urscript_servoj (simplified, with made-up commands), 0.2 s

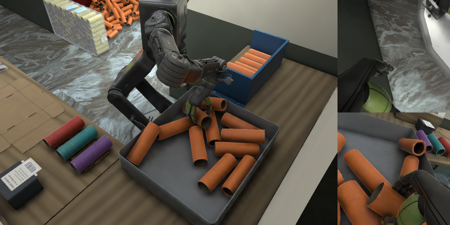R joints 109 69 -135 133 77 -106 -151, 262 -402 877, 19 -22 -96, -75 -66 0, 49, tips 15 14 124, 21 78 125, 4 78 125, -12 78 121, -28 75 109. L joints -8 16 -24 29 10 -25 15, 36 344 354, -68 15 -72, -74 -9 67, 96, tips 15 12 123, 21 -106 124, 4 -106 125, -13 -107 122, -28 -104 102. Torso joints 400. Base. Camera 308 -1180 1685, -16 68 -71, 97 22 -1
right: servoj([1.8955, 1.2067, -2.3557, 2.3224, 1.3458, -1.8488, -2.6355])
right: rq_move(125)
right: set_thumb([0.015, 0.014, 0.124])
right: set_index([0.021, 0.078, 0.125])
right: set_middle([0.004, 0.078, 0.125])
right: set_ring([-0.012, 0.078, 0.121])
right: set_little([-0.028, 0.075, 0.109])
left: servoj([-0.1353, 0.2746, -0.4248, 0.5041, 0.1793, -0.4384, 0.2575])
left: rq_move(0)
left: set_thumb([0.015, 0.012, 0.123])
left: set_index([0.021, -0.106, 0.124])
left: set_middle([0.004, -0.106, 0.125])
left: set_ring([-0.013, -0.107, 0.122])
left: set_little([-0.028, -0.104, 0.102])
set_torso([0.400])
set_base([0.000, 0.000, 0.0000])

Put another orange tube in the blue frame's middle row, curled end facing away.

right: servoj([1.9962, 1.2421, -2.3088, 2.3497, 1.4339, -1.9303, -2.6565])
right: rq_move(164)
right: set_thumb([0.016, 0.035, 0.120])
right: set_index([0.021, 0.067, 0.123])
right: set_middle([0.004, 0.070, 0.124])
right: set_ring([-0.012, 0.076, 0.122])
left: servoj([-0.1332, 0.2734, -0.4252, 0.4997, 0.1808, -0.4352, 0.2558])
